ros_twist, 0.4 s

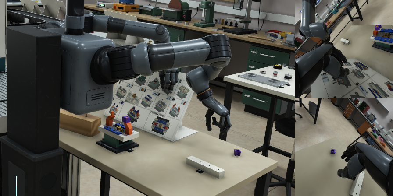R 555 -288 107, -1 0 -100, 31 -95 -1, 38, tips 16 20 123, 26 74 125, 6 74 125, -13 40 66. L 560 5 208, 0 0 -100, 34 94 0, 19, tips 17 -29 123, 25 -64 125, 6 -64 125, -13 -41 67. Base. Camera -892 -1221 734, 71 64 -29, 69 -72 8

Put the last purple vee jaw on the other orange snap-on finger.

right_twist: {linear: {x: 0.138, y: -0.131, z: -0.089}, angular: {x: 0.00, y: 0.00, z: 0.93}}
right_gripper: {position: 0.038}
right_thumb: {thumb_x: 0.000, thumb_y: 0.000, thumb_z: 0.000}
right_index: {index_x: 0.000, index_y: 0.000, index_z: 0.000}
right_middle: {middle_x: 0.000, middle_y: 0.000, middle_z: 0.000}
right_ring: {ring_x: 0.000, ring_y: 0.000, ring_z: 0.000}
left_twist: {linear: {x: 0.000, y: 0.000, z: 0.000}, angular: {x: 0.00, y: 0.00, z: 0.00}}
left_gripper: {position: 0.019}
left_thumb: {thumb_x: 0.000, thumb_y: 0.000, thumb_z: 0.000}
left_index: {index_x: 0.000, index_y: 0.000, index_z: 0.000}
left_middle: {middle_x: 0.000, middle_y: 0.000, middle_z: 0.000}
left_ring: {ring_x: 0.000, ring_y: 0.000, ring_z: 0.000}
cmd_vel: {linear: {x: 0.000, y: 0.000}, angular: {z: 0.000}}
